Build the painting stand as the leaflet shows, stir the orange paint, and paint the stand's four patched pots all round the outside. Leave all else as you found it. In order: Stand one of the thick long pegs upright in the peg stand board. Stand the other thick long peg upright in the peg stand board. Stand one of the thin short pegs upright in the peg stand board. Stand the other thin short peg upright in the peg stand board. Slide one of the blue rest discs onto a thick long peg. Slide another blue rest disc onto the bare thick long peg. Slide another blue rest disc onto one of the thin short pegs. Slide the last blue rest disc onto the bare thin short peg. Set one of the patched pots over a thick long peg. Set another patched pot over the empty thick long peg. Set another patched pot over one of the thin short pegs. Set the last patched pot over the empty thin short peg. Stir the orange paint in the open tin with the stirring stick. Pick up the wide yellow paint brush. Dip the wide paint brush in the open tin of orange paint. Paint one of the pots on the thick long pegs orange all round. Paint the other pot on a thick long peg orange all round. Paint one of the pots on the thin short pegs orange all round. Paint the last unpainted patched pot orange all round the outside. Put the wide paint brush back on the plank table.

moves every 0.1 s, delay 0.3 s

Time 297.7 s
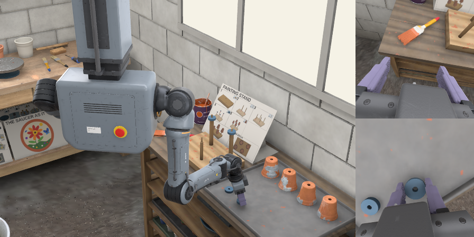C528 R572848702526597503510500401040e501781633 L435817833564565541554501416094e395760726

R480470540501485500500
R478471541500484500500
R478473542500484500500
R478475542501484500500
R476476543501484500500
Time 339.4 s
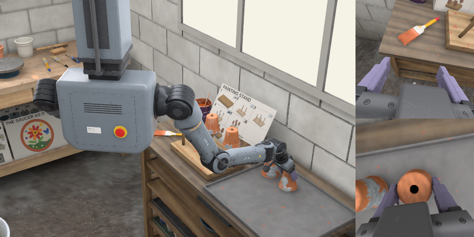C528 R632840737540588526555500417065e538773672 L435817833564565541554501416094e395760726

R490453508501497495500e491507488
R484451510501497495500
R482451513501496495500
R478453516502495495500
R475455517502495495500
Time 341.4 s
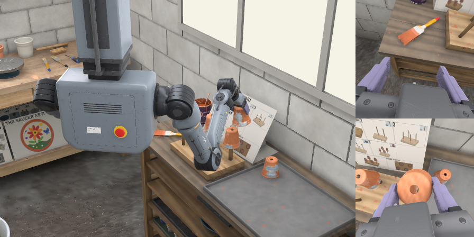C528 R573772777537580546583494444065e529775678 L435817833564565541554501416094e395761726

R454504530500490502500
R454507530499490502500
R455510529499490503500
R456513528499489503500
R456516527498489502500
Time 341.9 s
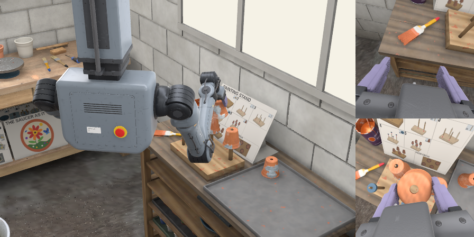C528 R548772794525582552592497461065e522773689 L435817833564565541554501416094e395761726

R458521526498490502500
R460524525497489501500
R463528522497489501500
R468529520496490501500
R476526514496492500500
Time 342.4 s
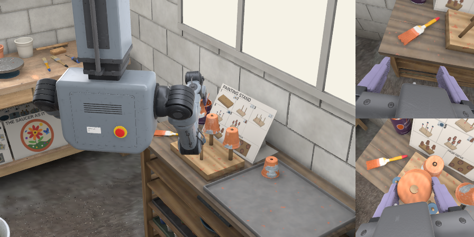C528 R523781811511585552598500480065e512769698 L435817833564565541554501416094e395761726

R485519509498495500500
R493511504499498500500
hold
hold
hold
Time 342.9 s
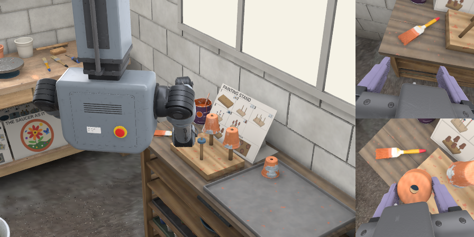C528 R508795820502588548600500497065e506764706 L435817833564565541554501416094e395761726

hold
R500499500
R500504500
R501512501
R501521501499500500500
R501526501
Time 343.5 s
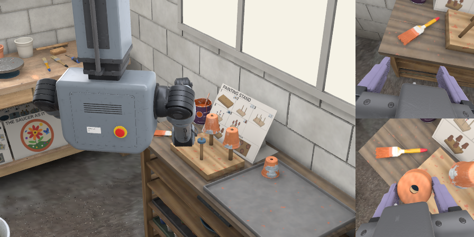C528 R507796821502588547600500497065e506764706 L435817833564565541554501416094e395760726

R501529500
R500530499
R500526500
R500519500
R500513500
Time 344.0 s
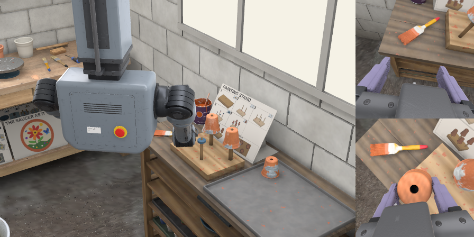C528 R508808821502589546600500497065e507765705 L435817833564565541554501416094e395760726

R500510500
R500509500
R500511500
R500510500
hold
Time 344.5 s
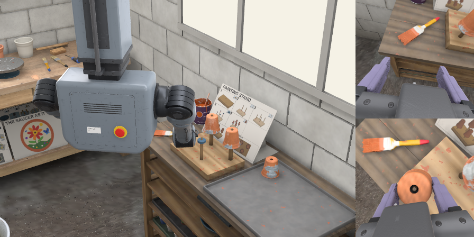C528 R507819821502589546600500497065e507765705 L435817833564565541554501416094e395761726

hold
hold
R500501500500500500521
hold
hold
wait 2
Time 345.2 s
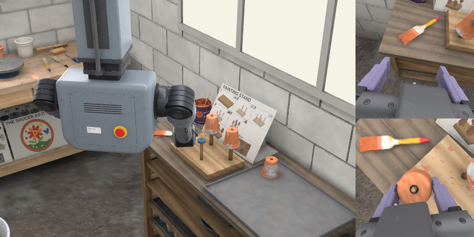C528 R507822821502588547600500497065e507765705 L435817833564565541554501416094e395760726

hold
R500493500
R500483499
R504471496500501500508
R509461491501503499500
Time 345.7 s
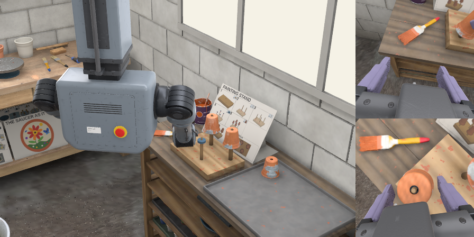C528 R507822821502589546600500497086e507765705 L435817833564565541554501416094e395760726

R517459486501505499500
R527463481502507500500
R536469478502509501500
R541474477502509501500
R543477478502508501500
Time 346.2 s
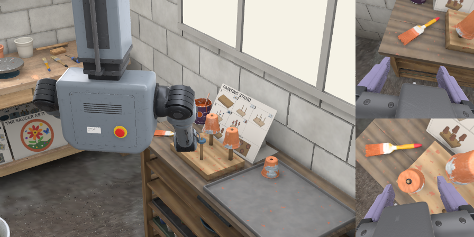C528 R513804816505588548600499491086e508768701 L435817833564565541553501416094e395760726

R545481478501508502500
R547486479500508503500
R548489479500507502500
R548493479500507502500
R549496479500507503500
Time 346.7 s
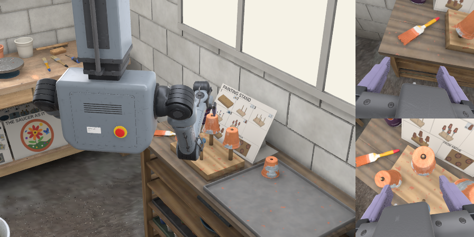C528 R536790803510586550597503476094e512773693 L435817833564565541553501416094e395760726

R549499480500507503500
R549503480500507502500
R549507479499507502500
R548510479499508502500
R547513479499508501500
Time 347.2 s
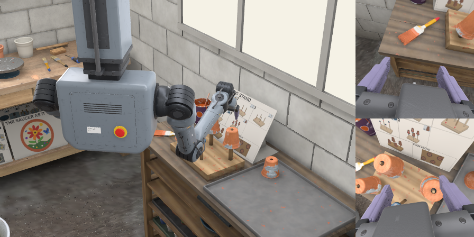C528 R563788791512586549593508463094e512773692 L435817833564564541554501416094e395760726

R545518478498508500500
R544523477498508500500
R541527477498509500500
R537531477498509499500
R534535478498509497500
